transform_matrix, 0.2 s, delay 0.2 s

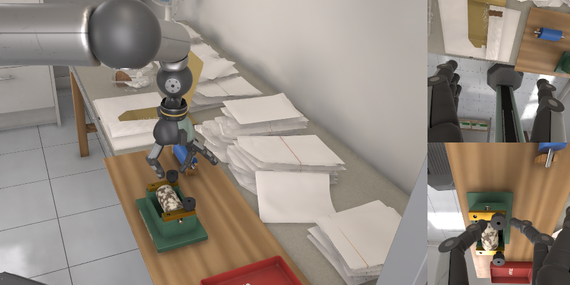R 521 -238 121, -1 -1 -100, 100 1 -1, 37, tips 0 -28 145, 23 102 129, 0 26 146, -23 102 129. L 544 133 320, 0 0 -100, 0 -100 0, 126, tips 0 76 145, 23 -74 147, 0 -74 147, -23 -74 147. Base. Camera 174 -1005 726, 43 73 -53, 88 -48 6
right matrix: -0.007 1.000 -0.014 0.521 1.000 0.007 -0.008 -0.238 -0.008 -0.014 -1.000 0.121; gripper: 0.037; thumb: 0.000 -0.028 0.145; index: 0.023 0.102 0.129; middle: 0.000 0.026 0.146; ring: -0.023 0.102 0.129
left matrix: 1.000 0.000 -0.002 0.544 0.000 -1.000 0.001 0.133 -0.002 -0.001 -1.000 0.320; gripper: 0.126; thumb: 0.000 0.076 0.145; index: 0.023 -0.074 0.147; middle: 0.000 -0.074 0.147; ring: -0.023 -0.074 0.147
base: 0.000 0.000 0.000

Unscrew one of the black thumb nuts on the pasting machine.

right matrix: -0.008 1.000 -0.013 0.520 1.000 0.008 -0.008 -0.237 -0.008 -0.013 -1.000 0.111; gripper: 0.027; thumb: 0.000 -0.023 0.145; index: 0.023 0.103 0.130; middle: 0.000 0.021 0.147; ring: -0.023 0.103 0.130
